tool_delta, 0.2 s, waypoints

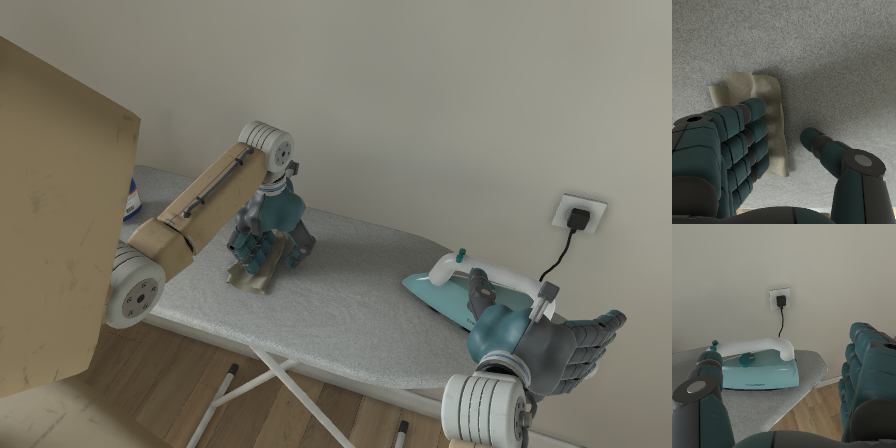R 307 621 467, 52 37 77, 81 5 -58, 156, tips 0 -97 180, 43 93 184, 14 93 184, -14 93 184, -43 93 184. L -105 791 733, 1 100 0, 95 -1 -33, 42, tips 0 35 180, 43 -33 184, 14 -33 184, -14 -33 184, -43 -33 184. Camera 1702, 2 69 72, 100 -2 0

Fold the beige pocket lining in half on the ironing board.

R500500500501501500500t500499500i500500500m500500500r500500500l500500500 L502505485500500500501t500501500i500500500m500500500r500500500l500500500
